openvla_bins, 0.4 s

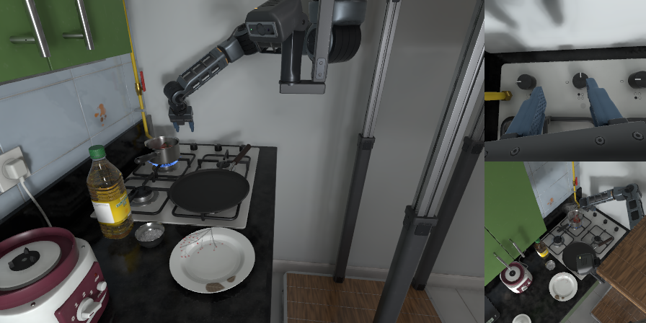R -262 -152 1269, 0 52 86, 100 -2 2, 56. Camera 1424, -2 -89 -46

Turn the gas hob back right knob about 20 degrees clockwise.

145 145 150 120 149 138 152
